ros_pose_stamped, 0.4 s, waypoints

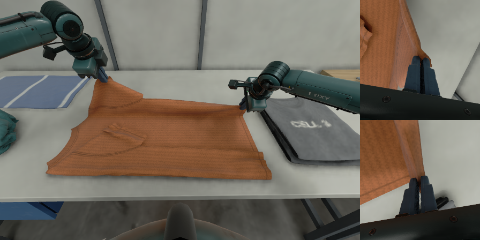R 614 -248 891, 51 1 -86, 86 1 51, 5. L 613 265 1010, 46 2 -89, 89 0 46, 3. Base. Head 0 42. Camera 113 0 1266, 74 0 -67, 0 -100 0
right_pose: {position: {x: 0.6137, y: -0.2483, z: 0.8911}, orientation: {x: 0.677, y: 0.685, z: 0.193, w: 0.184}}
right_gripper: {position: 0.0054}
left_pose: {position: {x: 0.6132, y: 0.2651, z: 1.0101}, orientation: {x: 0.686, y: 0.688, z: 0.176, w: 0.159}}
left_gripper: {position: 0.0030}
base: {forward: 0.0000, left: 0.0000, turn_left: 0.000}
head: {pan: 0.002, tilt: 0.734}

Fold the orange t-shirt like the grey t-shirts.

right_pose: {position: {x: 0.6157, y: -0.2533, z: 0.8911}, orientation: {x: 0.680, y: 0.683, z: 0.192, w: 0.185}}
right_gripper: {position: 0.0071}
left_pose: {position: {x: 0.6195, y: 0.2606, z: 1.0092}, orientation: {x: 0.690, y: 0.683, z: 0.175, w: 0.160}}
left_gripper: {position: 0.0011}
base: {forward: -0.0043, left: -0.0003, turn_left: 0.011}
head: {pan: 0.001, tilt: 0.735}
